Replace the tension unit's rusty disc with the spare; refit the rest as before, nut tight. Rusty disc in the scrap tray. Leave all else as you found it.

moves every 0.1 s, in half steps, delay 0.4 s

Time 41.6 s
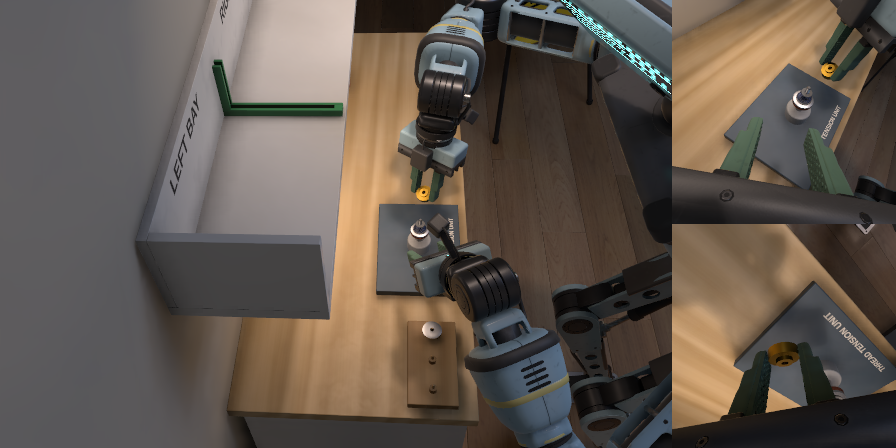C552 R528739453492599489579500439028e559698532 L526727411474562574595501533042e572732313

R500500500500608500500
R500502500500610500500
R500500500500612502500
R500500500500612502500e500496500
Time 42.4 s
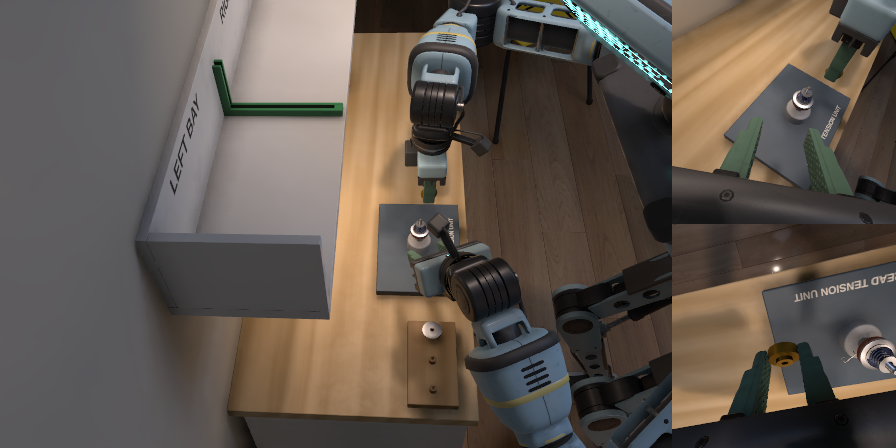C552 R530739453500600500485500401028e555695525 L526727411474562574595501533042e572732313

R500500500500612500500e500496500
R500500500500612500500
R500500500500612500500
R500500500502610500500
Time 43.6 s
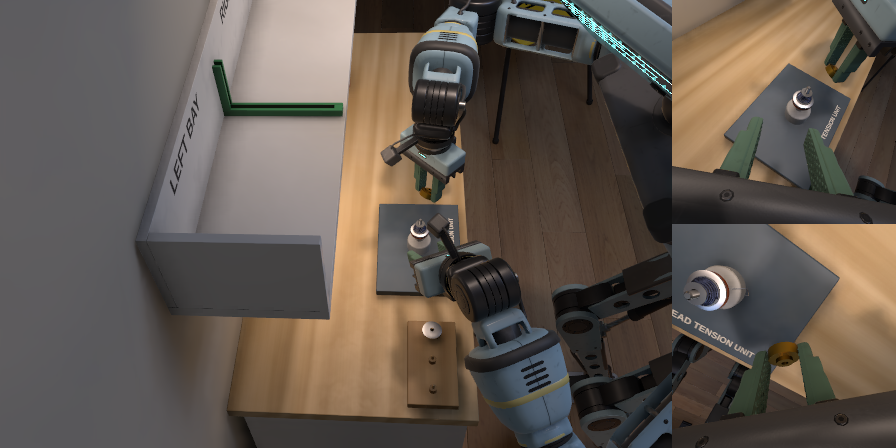C552 R530738453498600498434500575028e555695526 L526727411474562574595501533042e572732313

R503498495476500525500
R505498495476500527500
R505498497476498527500
R503498497476498525500
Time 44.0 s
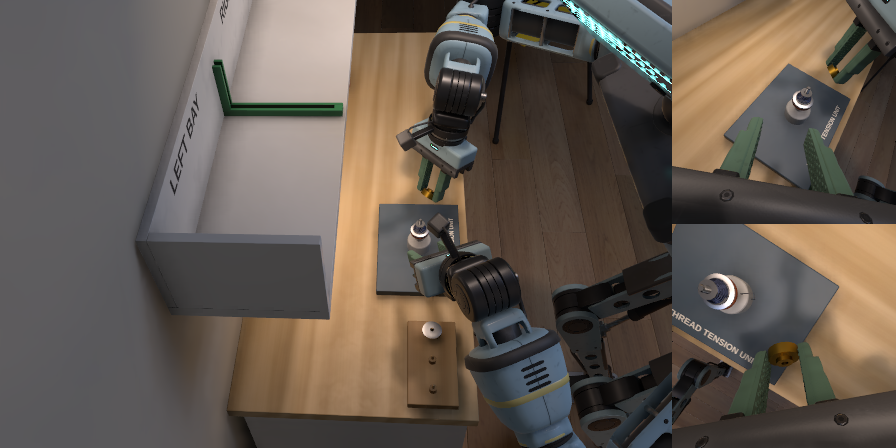C552 R530738452480597483435500576028e560697534 L526727411474562574595501533042e572732313

R503500497476500525500
R505500497476500525500
R505498497476500527500
R505500497476500527500e546522531
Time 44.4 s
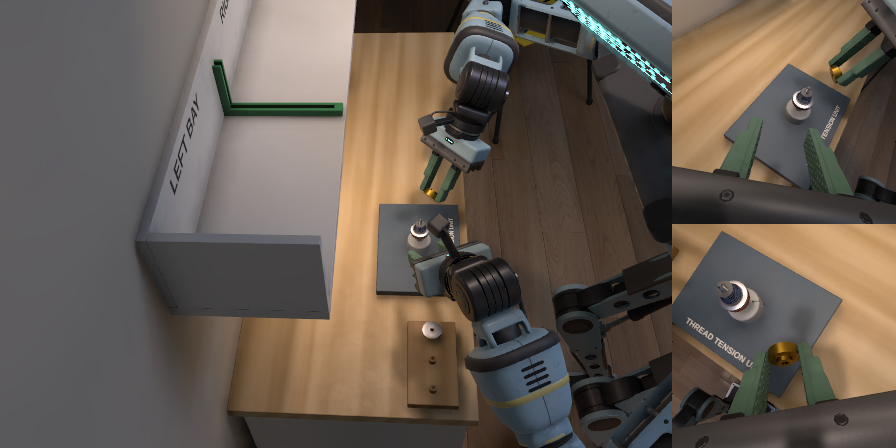C552 R531737451462586467434500575028e568701543 L526727411474562574595501533042e572732313

R507508495478500524500
R510516494482500518500
R510528494489500512500
R507536497
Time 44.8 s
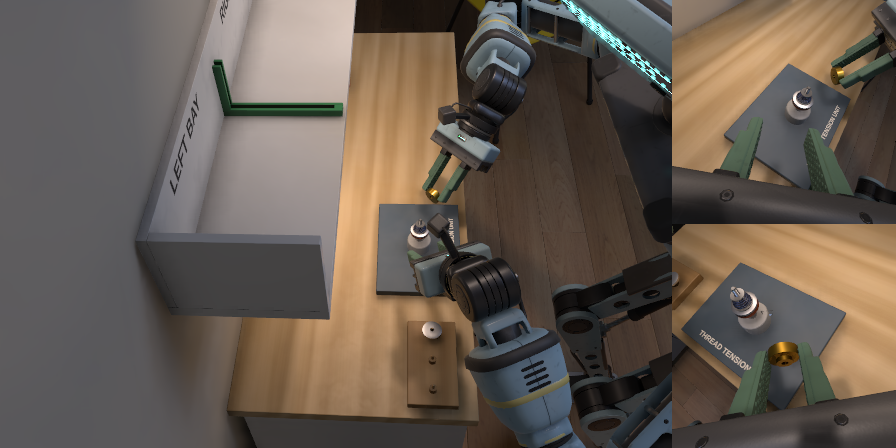C552 R532737451446570453435500576028e578707550 L526727411474562574595501533042e572732313

R504534499
R502526498
R500516500
R500508500500500500512
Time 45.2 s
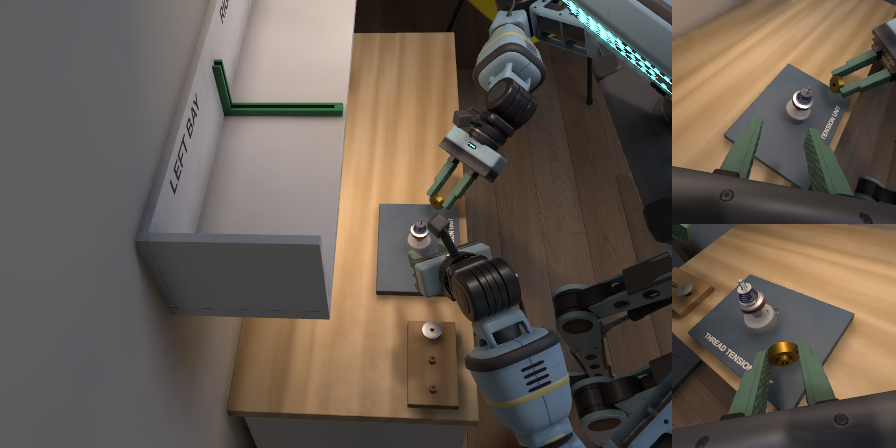C552 R533743450438557446435500576028e586715554 L526727411474562574595501533042e572732313

R500504500
hold
hold
hold
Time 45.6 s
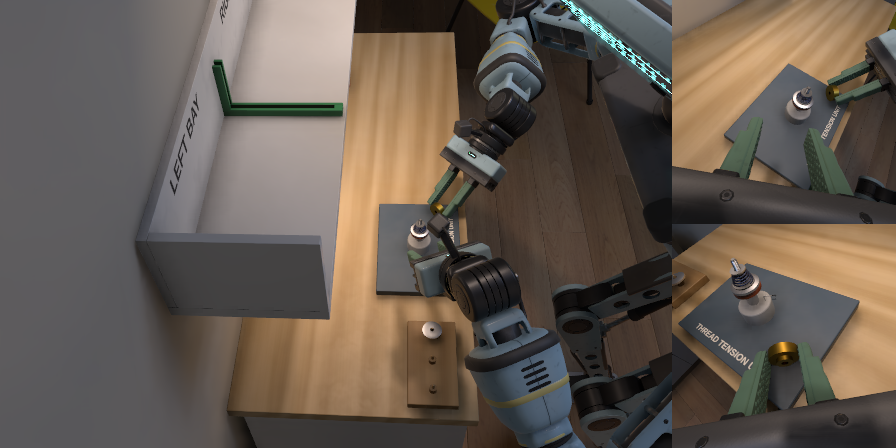C552 R534747450438557446435500576028e587717554 L526727411474562574595501533042e572732313

hold
hold
hold
R500478500500500500497
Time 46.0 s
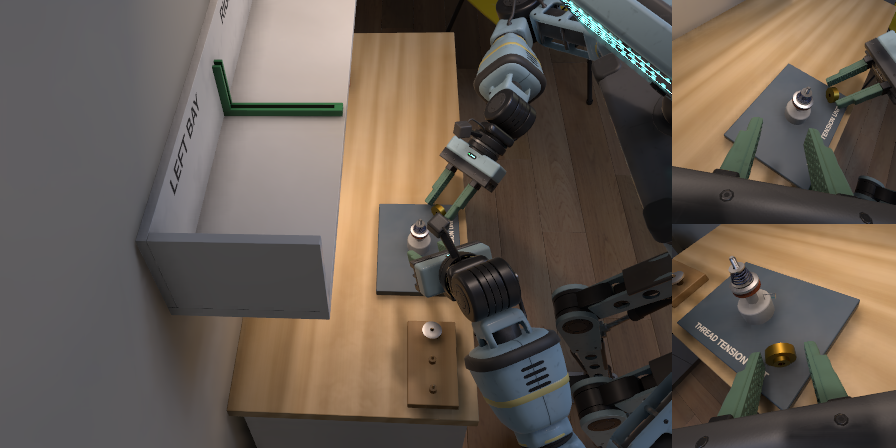C552 R534747450438557446435500576040e587717554 L526727411474562574595501533042e572732313

R500458500500500498500
R500454502508500492500e474462496
R500462500514500485500e460454485
R498478498519500478500
R498496500524500475500
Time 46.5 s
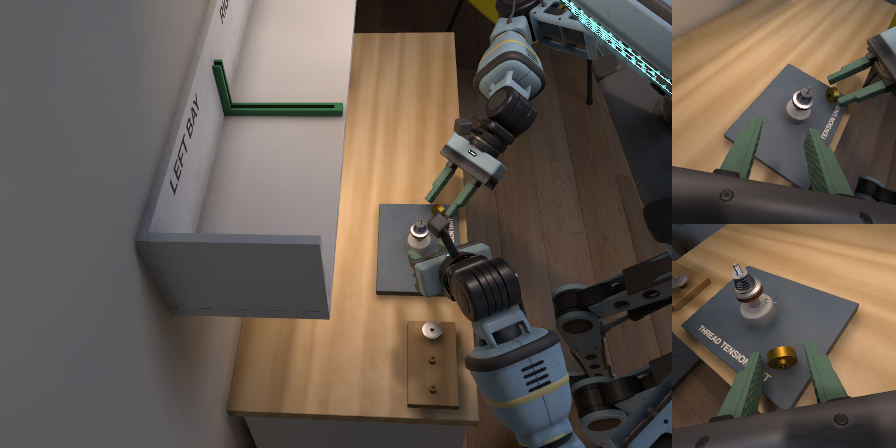C552 R534744450438557446435500576037e587716554 L526727411474562574595501533042e572732313

R498502500526500473500
R500502500527500471500
R500502500527500471500
R500502500527500471500
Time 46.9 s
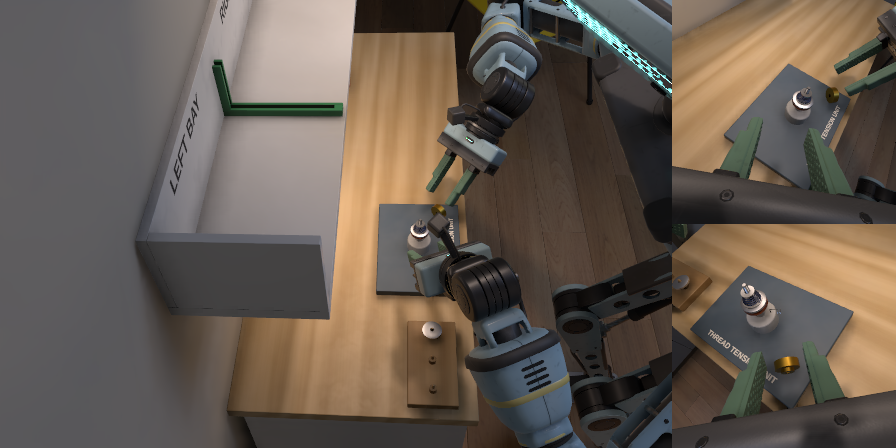C552 R534737450447570453435501576037e579708551 L526727411474562574595501533042e572732313

R498502500525500471500
R498504500525500471500
R500504500526500473500
R500502500526500473500
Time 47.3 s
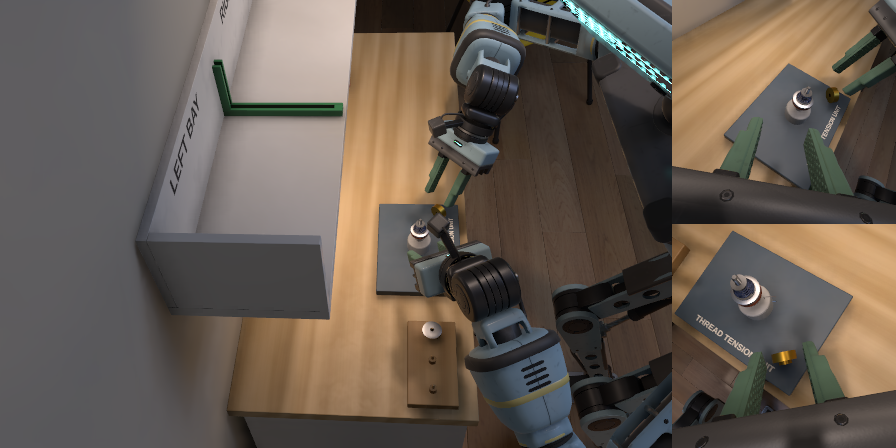C552 R534738449464588469434500576037e568702543 L526727411474562574595501533042e572732313

R500502500527500471500
R500504500525500471500
R500504500524500473500e474482449
R500502500524500475500e476472450
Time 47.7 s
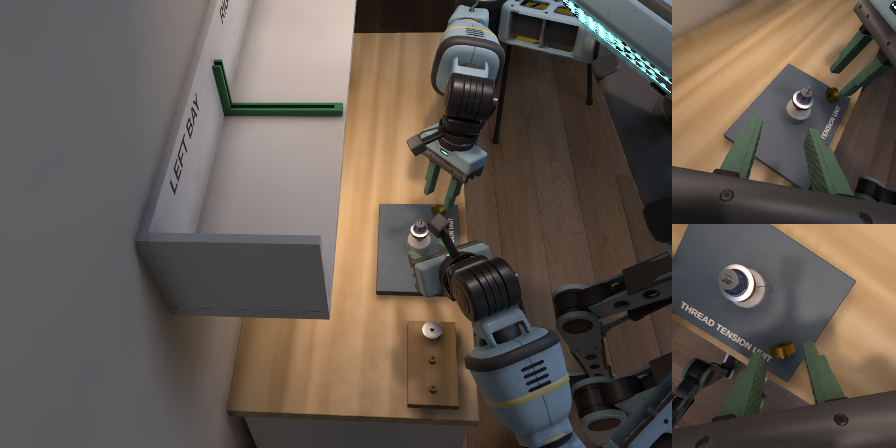C552 R534739449484598486434500575037e560698532 L526727411474562574595501533042e572732313

R500502500521500478500e482472459
R502502502516500485500
R500500502508500493500
hold
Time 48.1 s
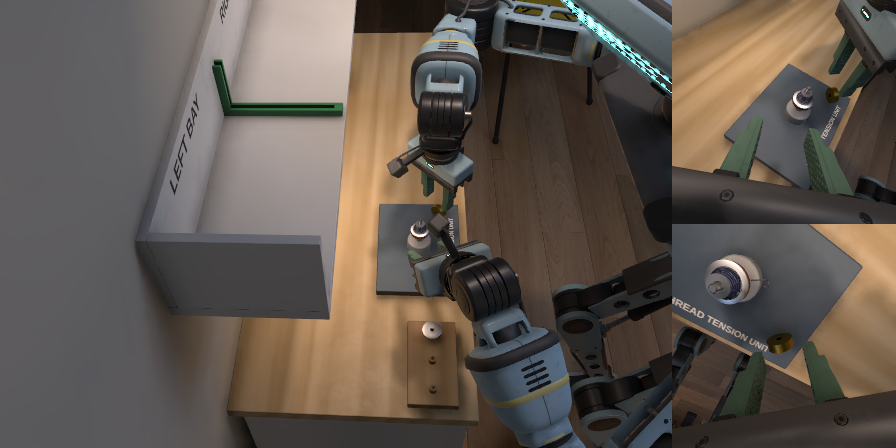C552 R534739449506600505434500575037e553695521 L526727411474562574595501533042e572732313

hold
hold
R501518496500498500500e500488500
R504534493500496500500e499484496
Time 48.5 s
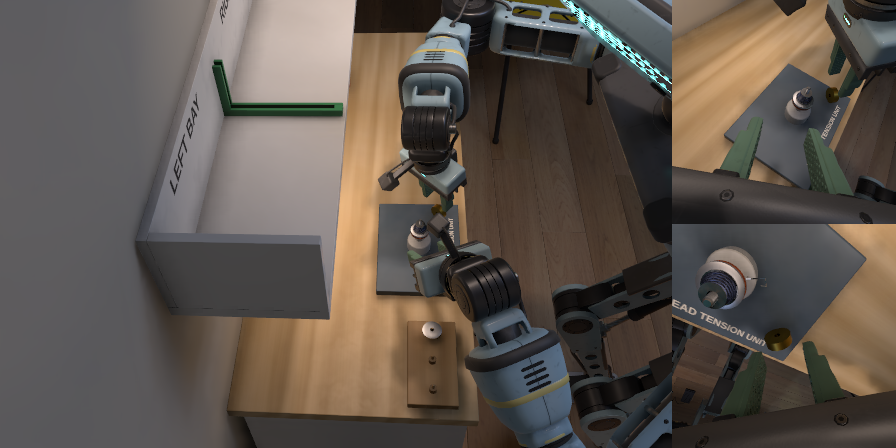C552 R534740449515598514434500575037e550691514 L526727411474562574595501533042e572732313

R503538495500496500500e499500496
R501536496e498512498
R500526500
R500510500
hold
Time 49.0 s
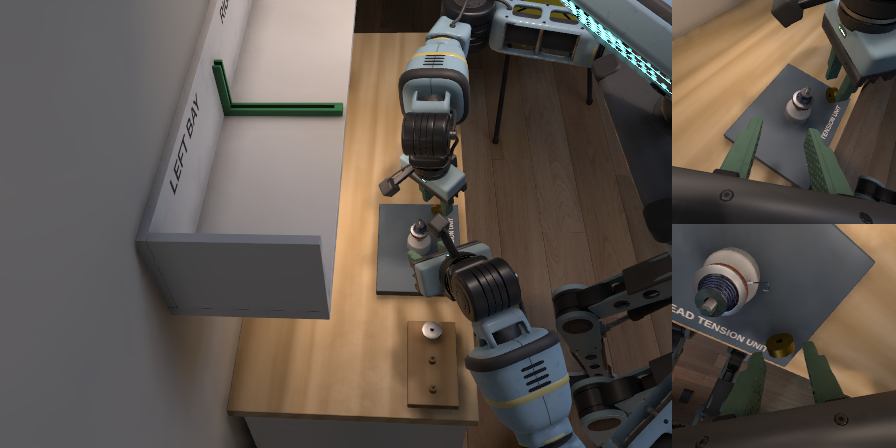C552 R534743448515598514433500574037e550689514 L526727411474562574595501533042e572732313

hold
R500500500500500500463
hold
hold
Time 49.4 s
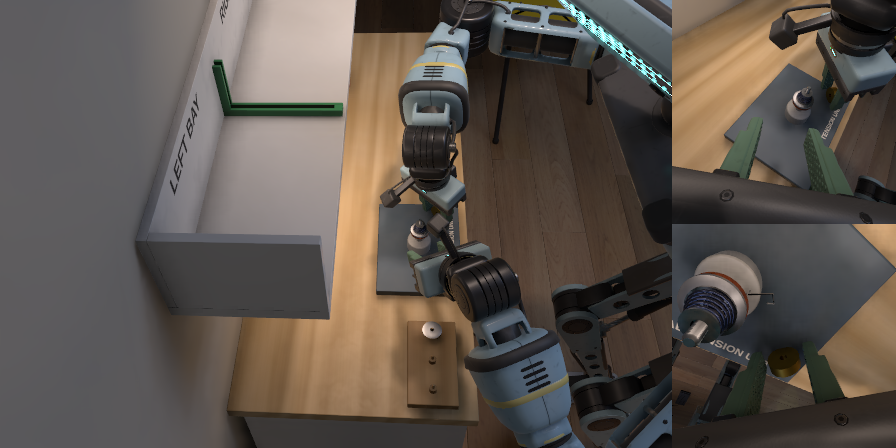C552 R534748448515598514432500574037e550691514 L525727411474562574595501533042e572732313

hold
hold
hold
R500478500
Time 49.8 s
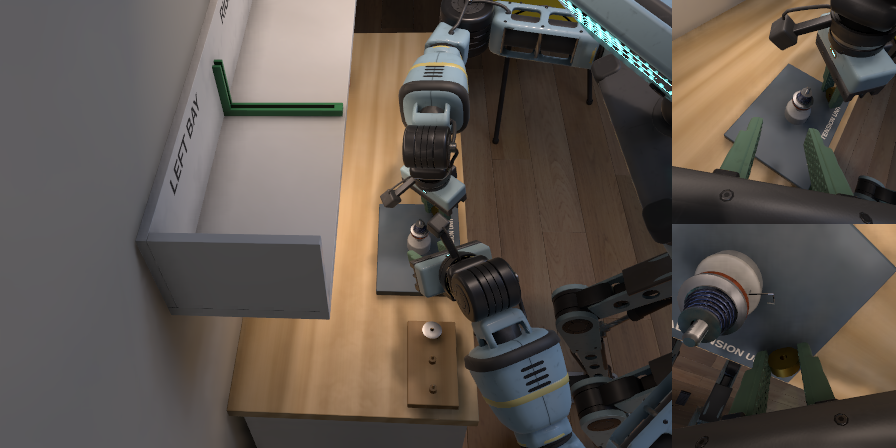C552 R534749448515598514432500574027e550691514 L526727411474562574595501533042e572732313

R498458500498500502500
R494456499490500508500
R490470500482498517500
R490484500477496522500
R494492499472496525500
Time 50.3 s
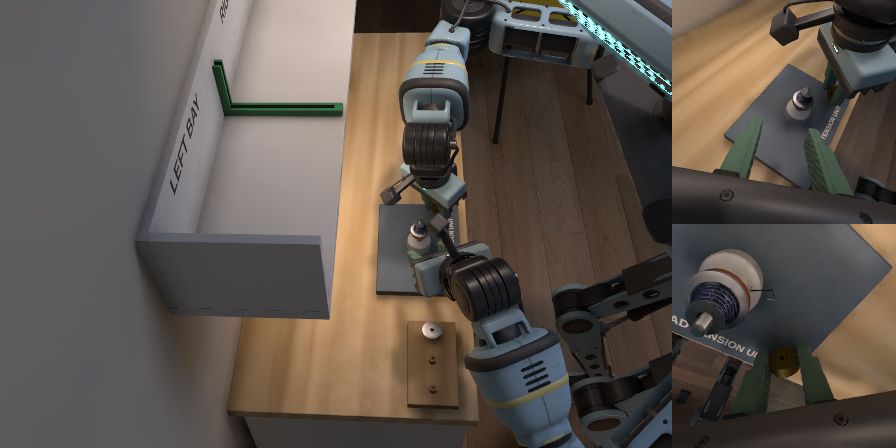C552 R534745448515598514432500574027e550690514 L525727411474562574595501533042e572732313

R496494499470496526500
R496494499472496525500
R494496499472496525500
R494496499472496526500
